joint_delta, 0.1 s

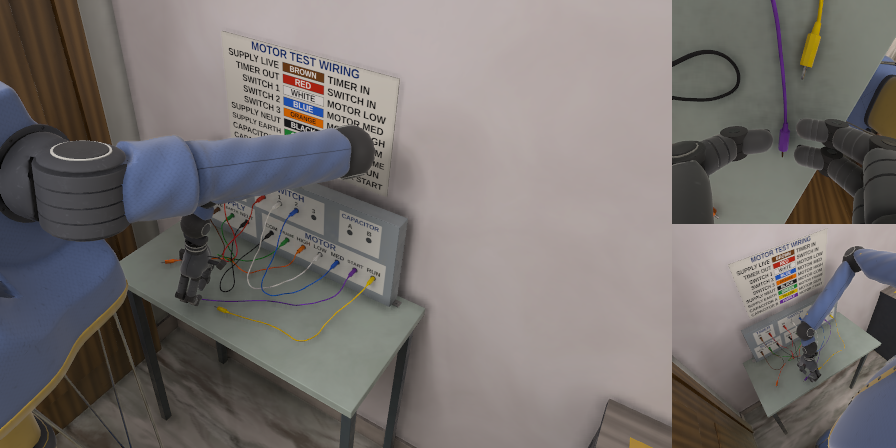R joints 78 28 -121 119 -55 -25 -13, 490 -58 27, -2 11 -99, -99 -13 0, 22, tips 0 -23 159, 15 21 160, -15 22 160. Torso joints 910. Camera -417 -861 1178, 73 30 -61, 40 -91 3

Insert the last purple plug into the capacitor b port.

R489498499490507494500501t500500500i500500500m500500500
